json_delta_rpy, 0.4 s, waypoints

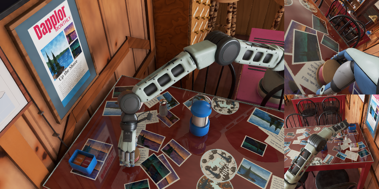R 960 -587 788, 0 -1 -100, 97 25 0, 75, tips 13 -4 104, 18 82 106, 3 84 105, -10 84 102, -24 84 88. Camera 1398 -276 1649, -62 -33 -71, -39 92 -9

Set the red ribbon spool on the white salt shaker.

{"arm": {"position": {"x": 0.2, "y": 0.3, "z": 0.0}, "grip": 0.72, "thumb": {"thumb_x": 0.1, "thumb_y": 10.3, "thumb_z": 0.0}, "index": {"index_x": 0.0, "index_y": -7.0, "index_z": -0.1}, "middle": {"middle_x": 0.0, "middle_y": -8.3, "middle_z": 0.0}, "ring": {"ring_x": 0.0, "ring_y": -8.4, "ring_z": 0.0}, "little": {"little_x": 0.9, "little_y": -5.1, "little_z": 2.0}}}
